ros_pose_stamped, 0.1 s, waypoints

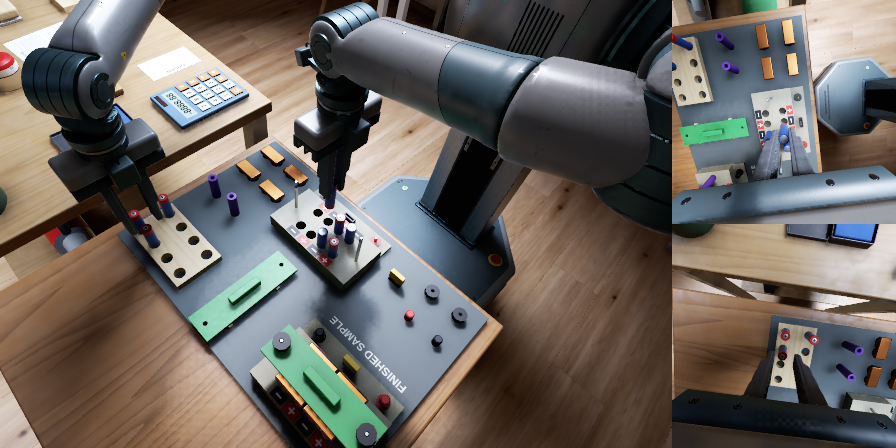R 763 -206 98, 0 0 -100, -100 -3 0, 34. L 501 -33 143, 0 0 -100, -100 -3 0, 17. Camera 825 264 662, -44 -37 -82, -73 68 8
right_pose: {position: {x: 0.7628, y: -0.2056, z: 0.0981}, orientation: {x: 0.719, y: -0.695, z: 0.000, w: 0.001}}
right_gripper: {position: 0.0338}
left_pose: {position: {x: 0.5007, y: -0.0331, z: 0.1434}, orientation: {x: 0.718, y: -0.696, z: -0.002, w: 0.001}}
left_gripper: {position: 0.0168}

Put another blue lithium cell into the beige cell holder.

right_pose: {position: {x: 0.7634, y: -0.2053, z: 0.0955}, orientation: {x: 0.719, y: -0.695, z: 0.000, w: 0.001}}
left_pose: {position: {x: 0.5007, y: -0.0329, z: 0.1406}, orientation: {x: 0.718, y: -0.696, z: 0.003, w: 0.005}}
left_gripper: {position: 0.0000}
